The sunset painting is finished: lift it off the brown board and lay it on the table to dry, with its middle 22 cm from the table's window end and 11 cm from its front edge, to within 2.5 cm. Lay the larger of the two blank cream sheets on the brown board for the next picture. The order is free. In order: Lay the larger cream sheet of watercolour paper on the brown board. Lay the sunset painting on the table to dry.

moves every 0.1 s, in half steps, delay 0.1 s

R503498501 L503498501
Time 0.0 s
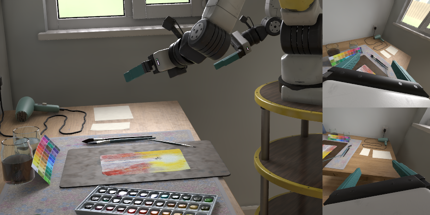C514 R545575728411544493477468592110e623459725 L486558582443539572576492564110e569465569

R490504506499502498500 L503512494501492497500
R469514514496506498500 L503532485499478491500
R446524522494512494500 L502542480500470488500
R432530530493518492486 L504542479499468487493
R424534532490522490500 L506542478498466485500
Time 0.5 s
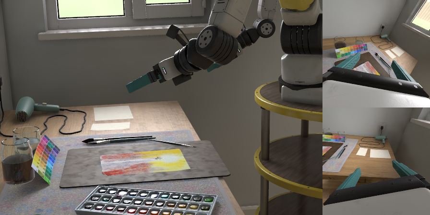C514 R536579732412547497482472594110e618461725 L486566579434543562564488576103e569465569

R419538535489526488470 L505538481499466487490
R417538536488528486500 L507536484499466487500
R416538535485528486477 L509536483498466485490
R419538535485530486500 L510534485498466485500
R423538535487530485483e429532458 L511532487501466486491
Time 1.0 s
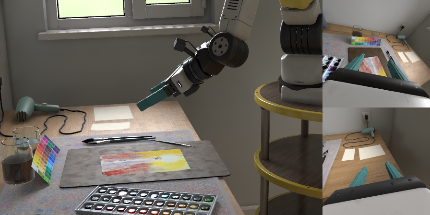C514 R513589742419558510502485599064e603469723 L487576574425553539534481592083e570462571

R423536535488530486500e422536441 L514532488501466486500
R422534533488530486490e421542439 L515532489499466487491
R422536536487532485500e426550448 L516530491499466487500
R419536535487532485500e432560463 L516530491498466485491
R421536534488528486500e442568483 L518530492498466485500
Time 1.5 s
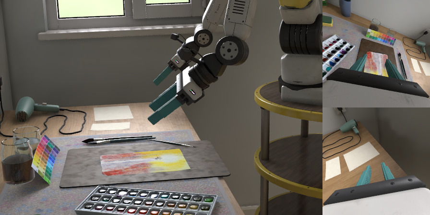C514 R491600751433571522528496596037e584480711 L490586571424563514501478598057e569461575

R424534532489526488500 L520528495499466487491
R430532531492522491500 L521528497501466486500
R436528530493518492500e472578539 L523528496501466486490
R450522522494514494500e482568541 L521524497499470487500
R469512518498510497500e489550529 L518518499498476489500
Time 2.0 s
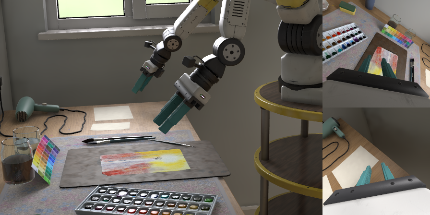C514 R470610758446579528547501588037e573499715 L495594569432573492467480592037e564460581

R478506510499506498500 L516516500499482491500e470502536
R482506508497504499500 L515514498500482493500e457502557
R488506507 L514514501500482493500e449504576
L517512502499484494497e448506586
L516510500498484492497e452510588
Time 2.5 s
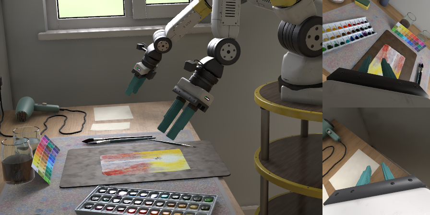C514 R465612761449581529551502586037e571508720 L499599569440578481450483585037e555460594

L514510501498482492497e456512588
L517514502499478491500e453520599
L525520504498474489500e448532618
L532524507497470488500e451540627
L537526511499466487500e463544623
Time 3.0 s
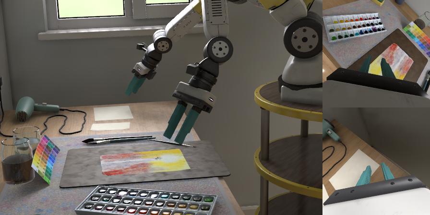C514 R465612761448581529551502586037e571508720 L504604570453583469433489574034e543464618

L539526512499466487500e472544611
L542528513497466488500e480544593
L537524511498474489500e486534568
L520512507499488494500e495518535
R502498499 Le500506512
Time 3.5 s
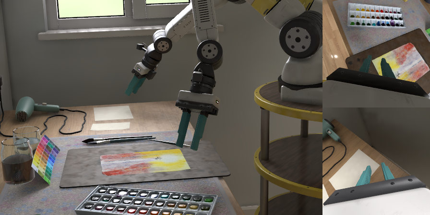C514 R465612761448581529551502586037e571508720 L513610573472586458415497553034e536475643

hold
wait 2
L504498500
R504496500
R506496499 L504496500
hold
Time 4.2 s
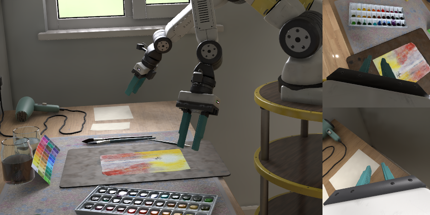C514 R465612761448581529551502586037e571508720 L513610573472586458415498552034e536475644

hold
R503498501
R501500502 L502502499
R489516509 L497518495e478528510
R475534517 L491538489e458554515
R473546518 L490548490e453566518
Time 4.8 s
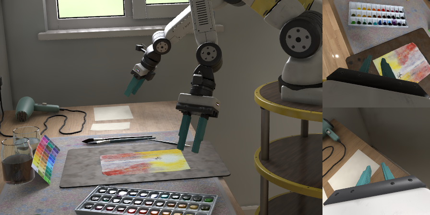C514 R463614762449581529551502586037e571510721 L513613572472586458415498552034e534477645

R479544512 L495546491e459568521
R488536507 L501538497e469558522
R497528502 L502528499500502500500e479546519
R503516501 L502514499e489526513
R504504500 Le497510506
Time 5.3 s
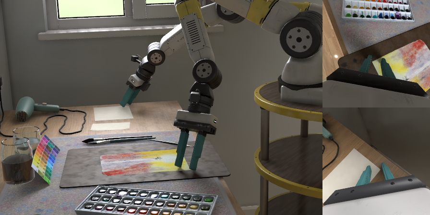C514 R458625765448581528551502586037e568526723 L511624571472586458415498553034e524493649

hold
hold
R501504495500500500493 L499506503500500500494
R499508491502500499486 L496510505499500498487e497516518
R497508488 L492510507e498520524
R497508488499500498479 L491510508502500499483e498518520
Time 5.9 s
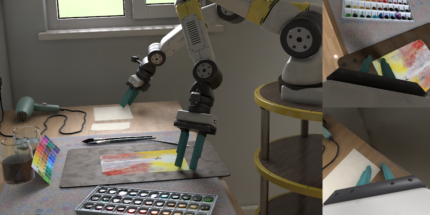C514 R458625764448580529551502586037e567526722 L511624571472586458415498553031e524494651

R499510491 L493510504e497516515
R498510489500500500492 L493510504499500498493e497516515
R499510487 L491510505e498516517
R500510488501500497495 L494510506499502498495e497516515
R499510487 L492510507e497516515
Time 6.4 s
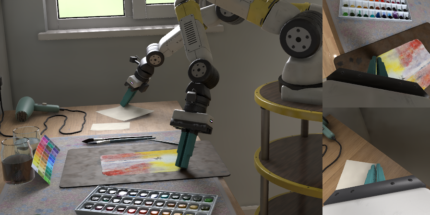C514 R457625762448580529551502586006e566527720 L509624573472586458415498552006e525496655

R502514487 L490510506e497516515
R503512489 L490510506502500499500e499516514
R502512487 L492510507e498516513
R501512490 L494510506e498516513
R501508490 L494508506e498516513
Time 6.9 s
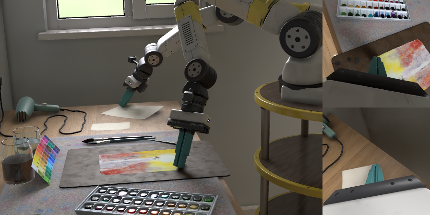C514 R455625760448580529551501586002e565528719 L507624574473586458415498552002e526498659

R502500492 L493500504e502506511
R503488494 L495488503e507492505
R501470495 L498472501
R501454497 L501456502
R502450496 L501450502
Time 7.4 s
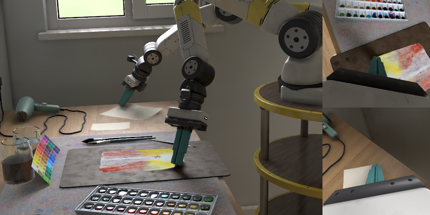C514 R455622758449581529551501586002e565525718 L505621575472587458415498553002e528496660

R502456496 L498456501
R502472496 L500474500
L502490499
hold
hold
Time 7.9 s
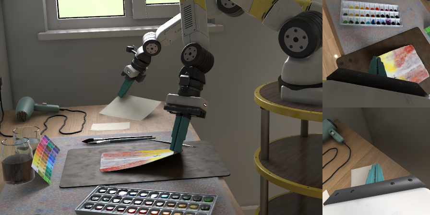C514 R455614758449581529551501586002e567519718 L505613575472587458415498553002e533485657

R500472496 L501470502
R496442489 L498440504
R494414482 L496416505
R493404481 L494404506
R491396480 L492394507
